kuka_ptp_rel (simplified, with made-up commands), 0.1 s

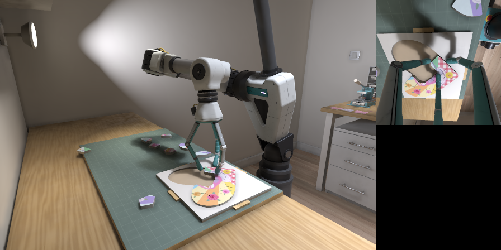R joints 123 12 -90 124 102 -78 -43, 439 148 840, 3 12 -99, -91 41 3, 48, tips 0 -30 199, 26 16 199, -27 15 200. Torso joints 158. Base. Camera 770 706 1169, -40 -87 -28, -90 43 -3

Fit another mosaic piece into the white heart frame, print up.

PTP_REL {A1 -0.75, A2 -0.44, A3 0.55, A4 -2.49, A5 2.62, A6 -1.03, A7 -2.01}
GRIP(48.3)
